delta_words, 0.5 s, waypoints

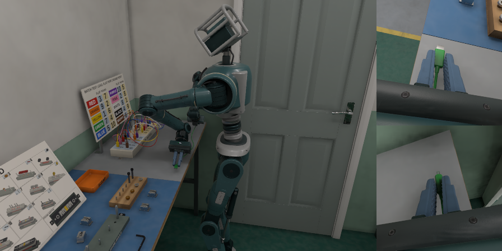R 63 657 1786, 14 57 81, 97 7 -22, 10. L -60 661 1199, -17 59 -79, -98 0 21, 15. Base. Camera 711, 0 36 93, 100 0 0

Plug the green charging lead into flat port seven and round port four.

R left 112 up 110 near 20 tipnear 14 cw 10 tipleft 29 close 10 L left 73 up 108 away 69 tipaway 24 tipright 5 close 15 B500500500
